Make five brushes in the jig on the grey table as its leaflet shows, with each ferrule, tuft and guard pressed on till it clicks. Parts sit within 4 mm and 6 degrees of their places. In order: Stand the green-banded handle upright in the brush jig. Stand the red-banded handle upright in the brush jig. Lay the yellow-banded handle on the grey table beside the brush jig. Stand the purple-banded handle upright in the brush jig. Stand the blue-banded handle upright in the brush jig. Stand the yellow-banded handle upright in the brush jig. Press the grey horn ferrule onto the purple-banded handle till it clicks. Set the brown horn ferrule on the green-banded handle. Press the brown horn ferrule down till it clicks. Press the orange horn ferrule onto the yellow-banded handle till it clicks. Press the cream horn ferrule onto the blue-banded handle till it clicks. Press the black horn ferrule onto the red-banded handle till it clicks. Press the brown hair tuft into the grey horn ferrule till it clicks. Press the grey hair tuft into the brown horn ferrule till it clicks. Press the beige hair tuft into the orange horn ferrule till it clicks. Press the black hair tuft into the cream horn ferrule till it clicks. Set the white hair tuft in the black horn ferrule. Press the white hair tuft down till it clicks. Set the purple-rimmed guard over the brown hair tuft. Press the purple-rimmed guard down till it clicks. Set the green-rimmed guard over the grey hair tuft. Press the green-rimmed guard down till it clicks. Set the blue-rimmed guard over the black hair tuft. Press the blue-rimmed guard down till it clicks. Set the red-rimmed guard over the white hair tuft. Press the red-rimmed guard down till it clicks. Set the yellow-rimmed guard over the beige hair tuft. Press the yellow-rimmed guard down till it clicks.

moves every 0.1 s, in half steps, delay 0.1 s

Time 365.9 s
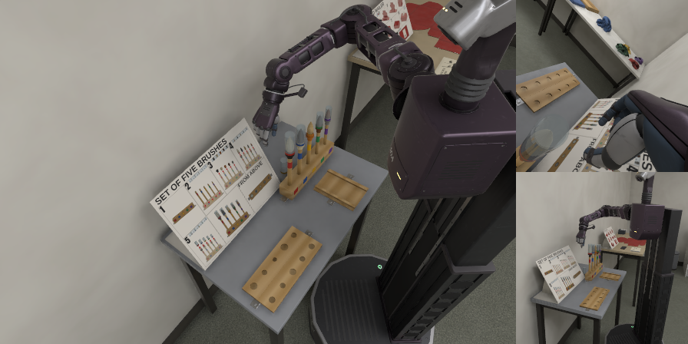C551 R500697440500600500454499411022t513515604i513563605m505536562r492533555l483533550e566634488

R524594555500480500500
R524596552500478500500
R524594552502478501500
R524594552502478501500
R524594552502480501500e475538487
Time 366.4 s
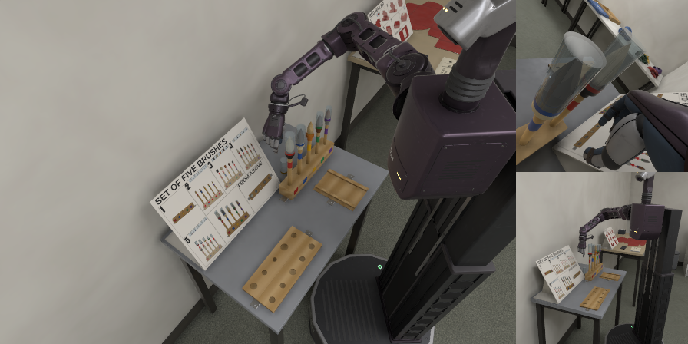C551 R505718453500600499469500405022t513515604i513563605m505536562r492533555l483533550e564640487

R519588544502480501500
R515576536502482501500
R512558521502486501500
R506540512502492501500
R505522504
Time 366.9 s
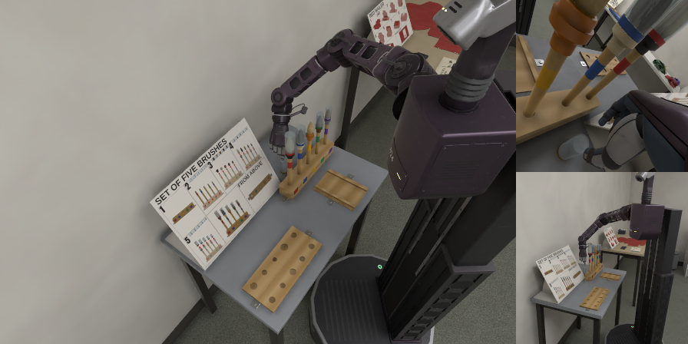C551 R510739463500600500484499401022t513515604i513563605m505536562r492533555l483533550e558650483

R501508498501498498500
R501500498
hold
hold
hold
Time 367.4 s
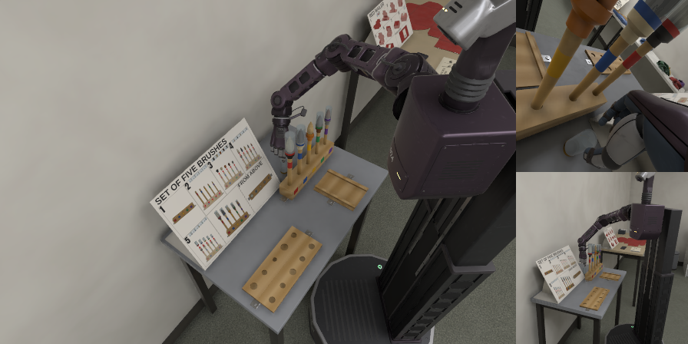C551 R510742464500600500486500401022t513515604i513563605m505536562r492533555l483533550e557652482

R498518496
R498536493
R499542492
R499530494
R501516498
hold
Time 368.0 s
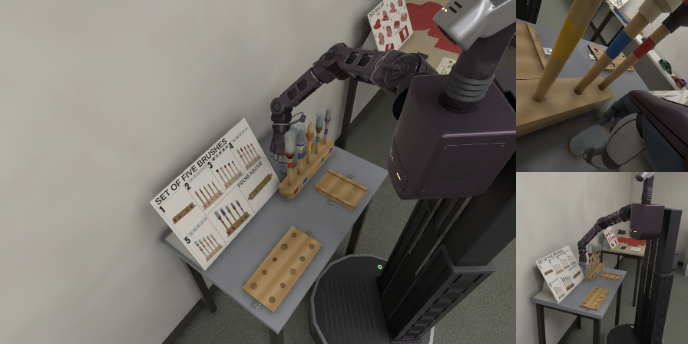C551 R510750463500600500486500401022t513515604i513563605m505536562r492533555l483533550e555658479

R501500498
Rt500505500i500495500
hold
R501500498i500495500
Rt500504500i500495500
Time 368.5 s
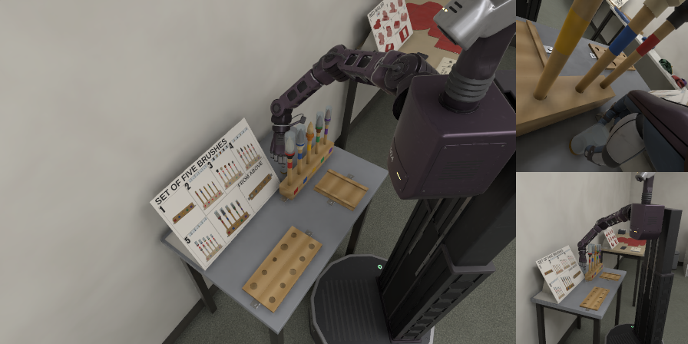C551 R510750463500600500486500401016t513520604i513559605m505536562r492533555l483533550e555658479

Rt500504500i500495500
Rt500499500i500498500
Rt500504499i500495498
Rt500509498i501490497m500500498r499501498l500500498
R498498499t501514496i502488496m500500497r500500497
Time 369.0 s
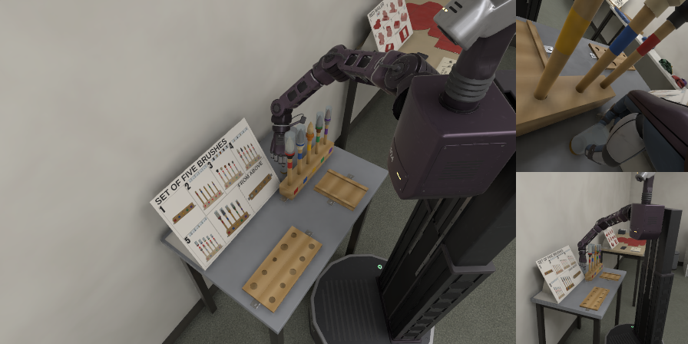C551 R510750463500600500486500401014t513520604i513556605m505536561r492533555l483533550e555658479

R500486497t501513497
R501470498t501513497m500500497r500500498l500500498
R505446506i501488497m500500497r500500498
R509428514r500500498l500500498
R516410519m500500497r500500498l500500498
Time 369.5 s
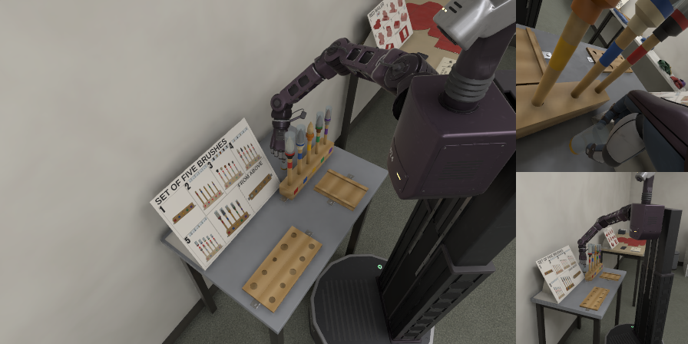C551 R510741465500600500486500401013t513521604i513556605m505536557r492533551l482533547e558652483

R520398520
R524390518500504500500m500500498r500500498l500501498
R526390515502506501500
R527392507505512504500m500501498r500501498l500501498
R529392504508514503500
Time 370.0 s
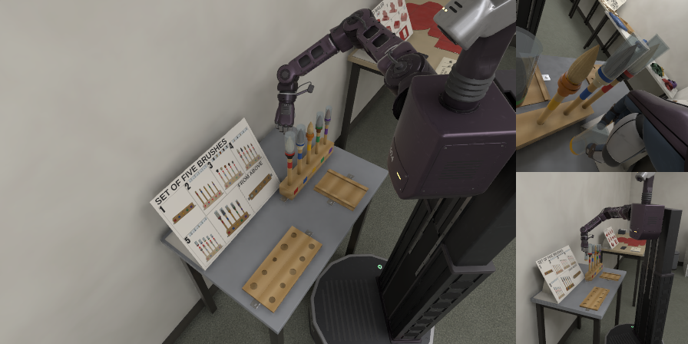C551 R516717469499600502483501401013t513521604i513556605m505536554r492533549l482534544e569637489

R531392498506510502500
R532390494503502502500e569450501
R535394486500492500500m500501500r499501499l500501499
R536398482498482499500
R538412476496474495500
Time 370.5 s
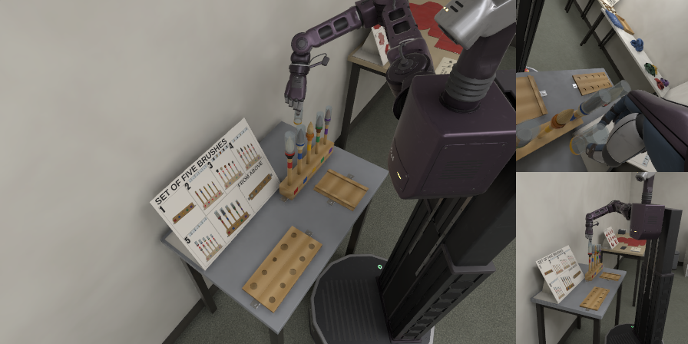C551 R525687468497600505483505402014t513521604i513556605m505538553r492535547l482535543e589621490

R536430472495470496500
R529462471495472496500
R521490475495478496500
R513516482495480496500
R506528489495482496500
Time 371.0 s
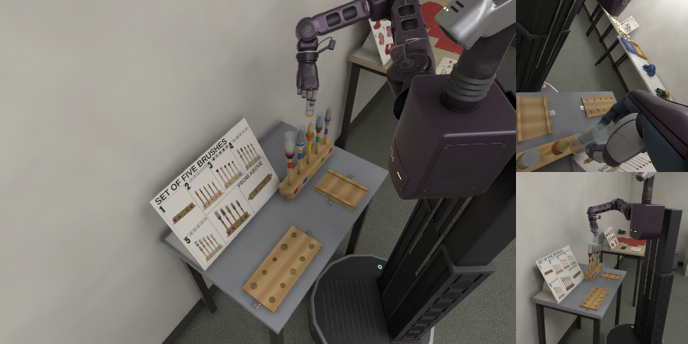C551 R532679462498600502505502400014t513521604i513556605m505538553r491535547l482535542e592619489

R502526494497486498500
R500516497498490499500
R500508497
hold
hold
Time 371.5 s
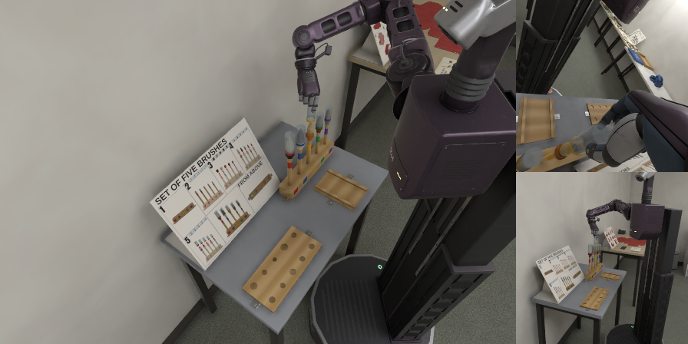C551 R532683462500600500512500401014t513521604i513556605m505538553r491535547l482535542e589621490

hold
R498502496501500498500
R499506494502500497500
R499518494
R501532496
R500544497
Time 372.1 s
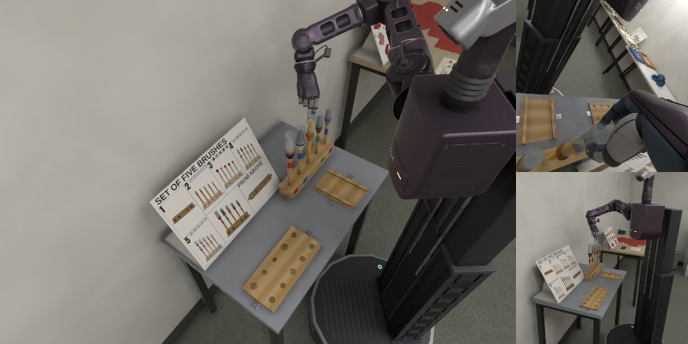C551 R532687461501600501512501401014t513521604i513556605m505538553r491535547l482535542e587622490

R498548499
R500546497
R500538497
R500526497
R498516499501500498500
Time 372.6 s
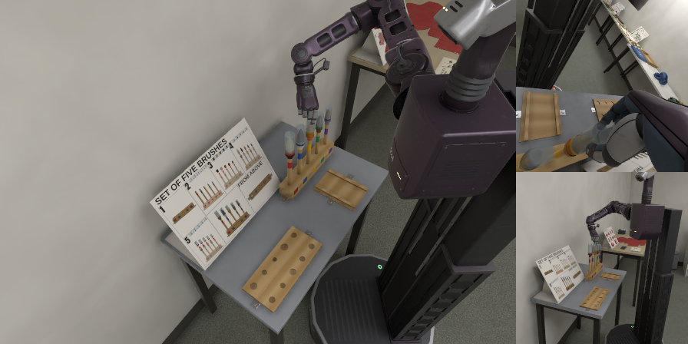C551 R532697461501600501512501401014t513521604i513556605m505538553r491535547l482535542e584624490

R498510499
R500508500t501510498i501491498r500501500
R501506498t500503499i500497499
Rt500499500i500501500r500499500
R500500497t500497500i500503500r500499500
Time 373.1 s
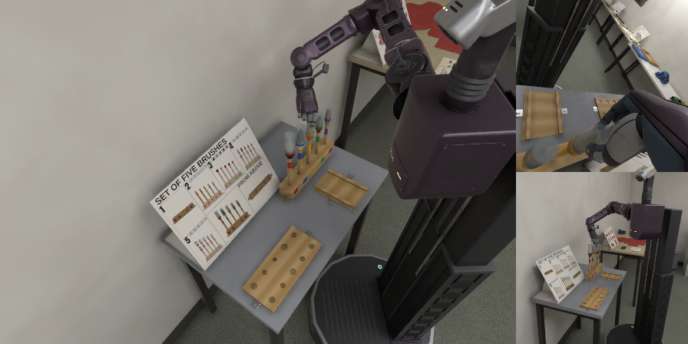C551 R532699461502600501512501401015t513520604i512557605m505538553r491536547l482535542e583625490

R500498497t500496500i500504500
R500488497499500502500
R500476497499500504500m500499502r500500502l500499501
R501472498i500502500m500499505r500499503l500498504
R501476498499500502500r500499506l500499503
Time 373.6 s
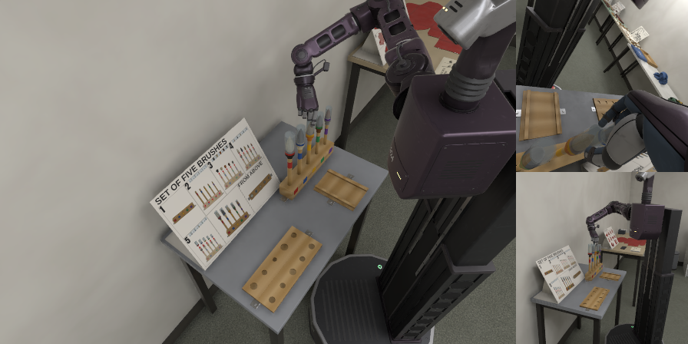C551 R532696461500600501512501401020t512517604i512561605m505537555r492534548l481534544e585623490

R500486497m500500505l501499505
R498494499m500500505
Rr500500502l500500502
Rt500506500i500494500m500500503r500500503l500499502
Rt500502500i500496500
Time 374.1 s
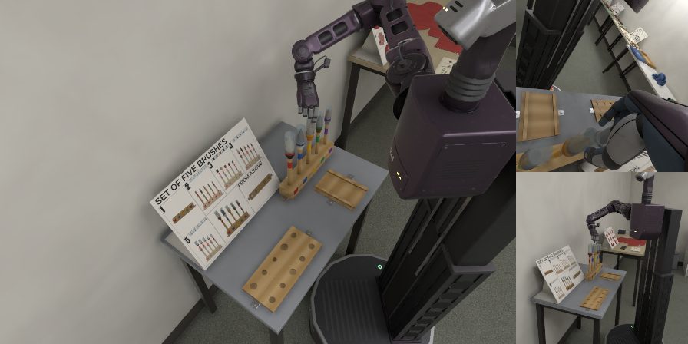C551 R532694461500600500512500401020t512517604i512562605m505537562r492533554l482533548e586623490

Rt501506499i501494499m500499500r500500501
Rt500504500i500495500m500500501
Rt500503500
Rt500502501
Rt500503500i500496500
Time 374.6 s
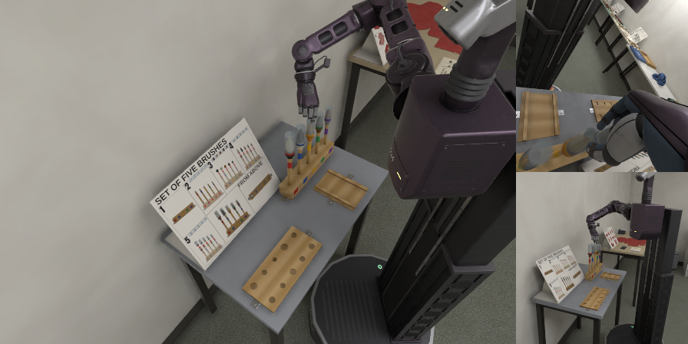C551 R532694461500600500512500401011t513523604i513555605m505537563r492533555l482532550e586623490

Rt500503500r500500501
Rt500501500i500498500
Rt500505499i501494499m500500499r500501500
Rt500502500i500499500
Rt500504499i501496499r500500499
Rt500500501i500502501r500500501
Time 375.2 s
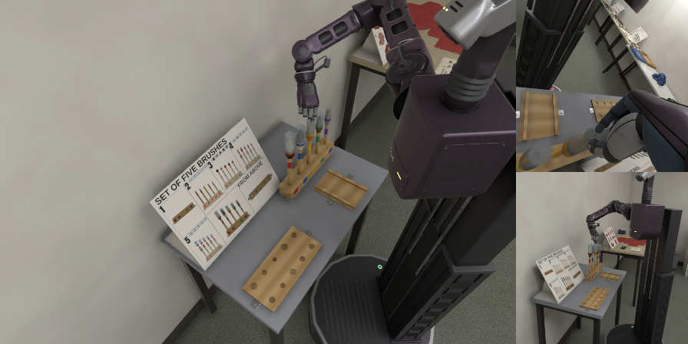C551 R532694461500600500512500401002t513528604i514549605m505537562r492534555l482532550e586623490

hold
Rm500500501
hold
R500500497
R500508497r500500499
R500518497
R498522499
R498524499
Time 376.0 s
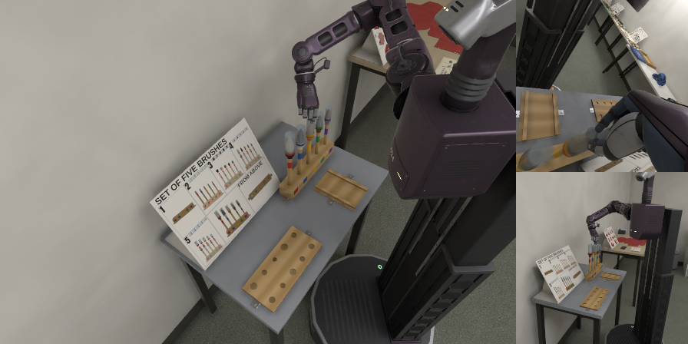C551 R532695461500600500512500401005t513527605i513551606m505537563r492534555l482532550e585623490

Ri500501499
R499522502
R499510502i499501500
R499500502t500501499
R498494499t500504499i500498500m500500499
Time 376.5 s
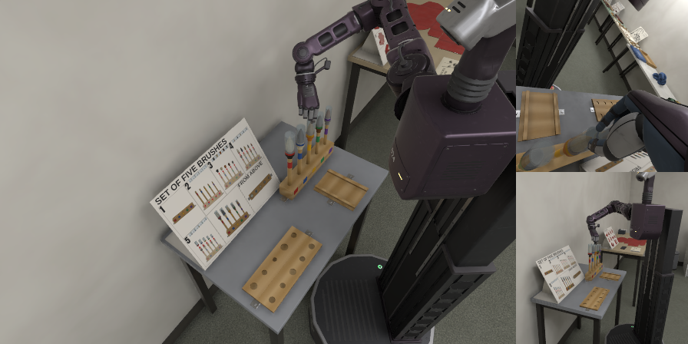C551 R532695462500600500512500401005t512527605i513552605m505537563r492534555l482532550e585623490

R498488496t501506498i501496498
Rt500502499i500499499
Rt500492501i500508501
Rt499485501i499514501
Rt500486501
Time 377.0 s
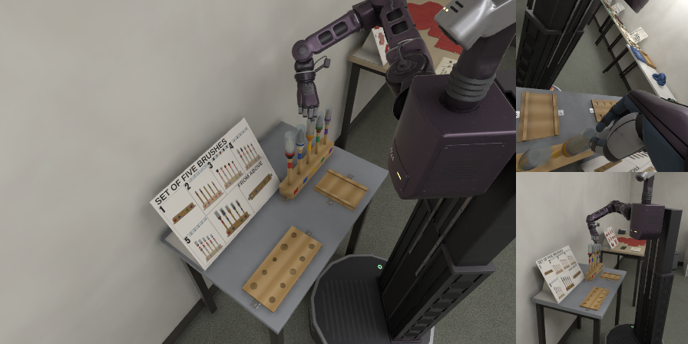C551 R532694461500600500512500401010t513524604i513557605m505537562r492534555l482532550e586623490

hold
hold
hold
hold
hold
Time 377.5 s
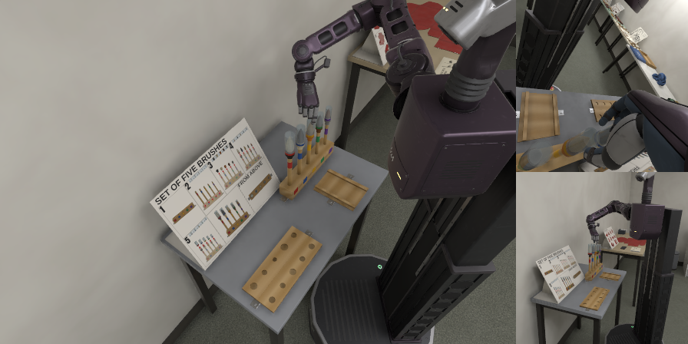C551 R532694461500600500512500401022t513516604i513563605m505537562r492534555l482532550e586623490

hold
R500508497
R500516497
R498518499
R498516499t500506500i500496500
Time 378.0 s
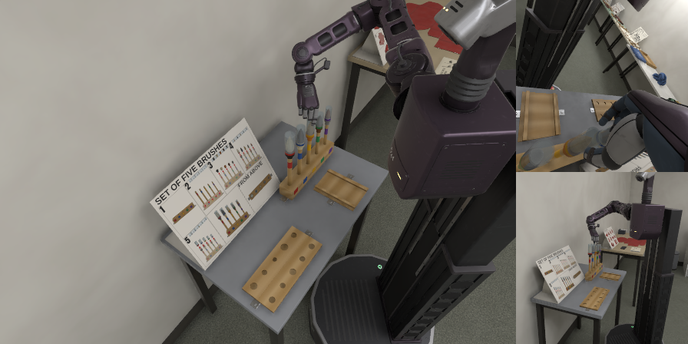C551 R532696461500600500512500401022t513516604i513563605m505537562r492534555l482532550e585623490

R500510497
R500506497i500496500
Rt500504500i500496500
Rt500504500
Rt500501500i500500501
Rt501505499i501495499
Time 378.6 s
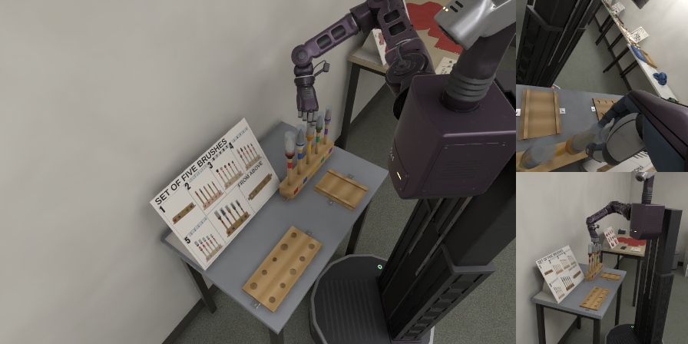C551 R532698461500600500512500401014t513522605i513560606m505537562r492534555l482532550e584624490

R501494498t501509497i502490497m500500497r500500497l501501498
R501490498t501511497i502487497
Ri501489497
Rt501513497i501488497m500500497r500500498l500500498
R498498496r500500498
Rm500500497r500500498l500500498
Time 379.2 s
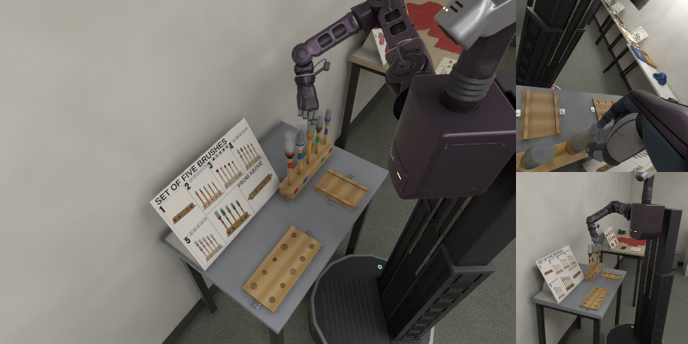C551 R532697462500600500512500401012t513523604i513558605m506537558r492534552l482533547e585623490

hold
Rm500500498r500500498l500501498
R501500498
R501504498m500500498r500500498l500501498
R500506497t501509498i501491498
R500506497t500503499i500497499m500501500r500500501l500499500
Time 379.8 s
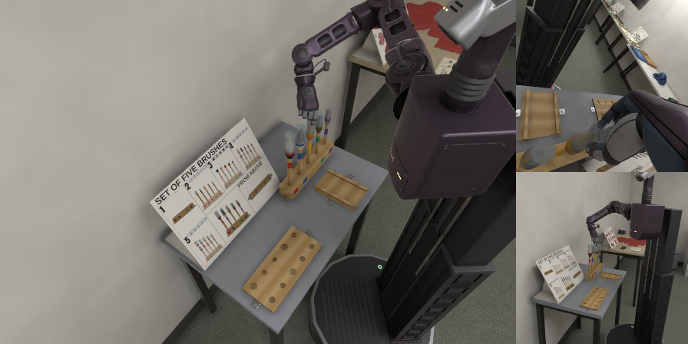C551 R532697461500600500512500401012t513523604i513558605m506537554r492534549l482534544e584624490

R500504497t500499500i500501500m500500501l500500501
Rt500497500i500503500r500500501
R500498497t500495500i500505500l500500501
R500486497
R500470497t500495500i500501500m500500502r500500501l500500501
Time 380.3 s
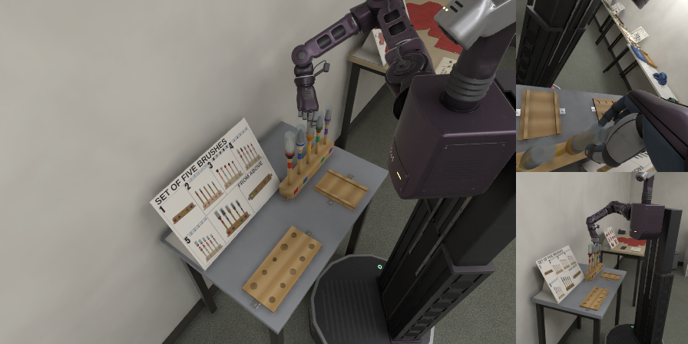C551 R532697461500600500512500401019t513518604i513563605m506537555r492534550l482534545e584624490

R501454498t500497500i500500501m500500505r500500502l501499503
R500442497m500500505
R498440499i500501500m500500505r500500502l500499503
R500444497r500500502l500499502
R501458498l500500502
